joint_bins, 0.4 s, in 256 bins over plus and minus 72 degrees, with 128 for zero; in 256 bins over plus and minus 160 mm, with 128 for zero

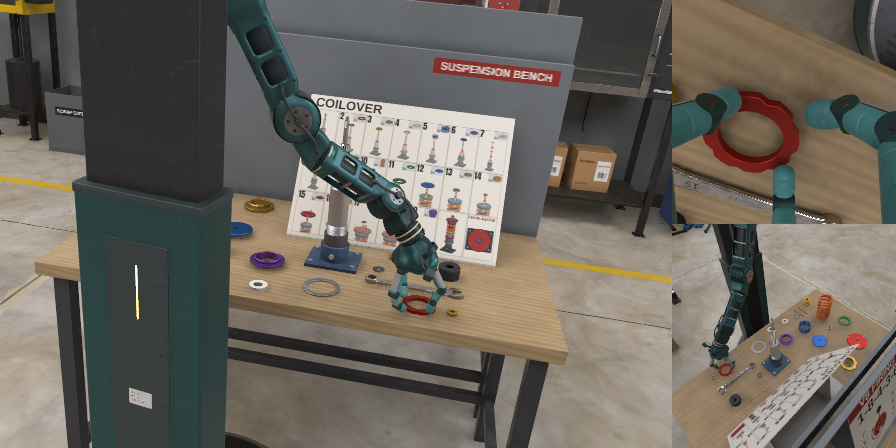R joints 61 21 37 -44 -25 -114, 267 -388 21, 6 -4 -100, 1 100 -4, 60, tips 0 -42 153, 22 13 149, -41 24 153. Torso joints 811. Base. Camera -982 -560 692, 89 26 -37, 31 -95 9

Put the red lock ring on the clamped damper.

128 123 143 141 120 114 76 128 128 128 128 128 128 128 128 128 128 128 128 128
